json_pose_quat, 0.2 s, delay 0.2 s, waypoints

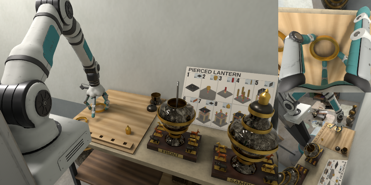R 594 186 31, 0 0 -100, 59 -81 0, 85, tips 0 -50 146, 106 -35 135, 30 41 146, -30 42 146, -108 -35 133. Base. Camera -187 -435 641, 80 36 -48, 38 -92 -5
{"arm": {"position": [0.594, 0.186, 0.031], "rotation": [0.001, -0.950, -0.312, -0.001], "gripper": 0.085, "thumb": [0.000, -0.050, 0.146], "index": [0.106, -0.035, 0.135], "middle": [0.030, 0.041, 0.146], "ring": [-0.030, 0.042, 0.146], "little": [-0.108, -0.035, 0.133]}, "base": [0.000, 0.000, 0.000]}

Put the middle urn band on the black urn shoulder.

{"arm": {"position": [0.594, 0.186, 0.057], "rotation": [-0.002, -0.950, -0.312, 0.003], "gripper": 0.070, "thumb": [0.000, -0.044, 0.145], "index": [0.099, -0.032, 0.140], "middle": [0.026, 0.036, 0.145], "ring": [-0.026, 0.036, 0.146], "little": [-0.100, -0.032, 0.140]}}
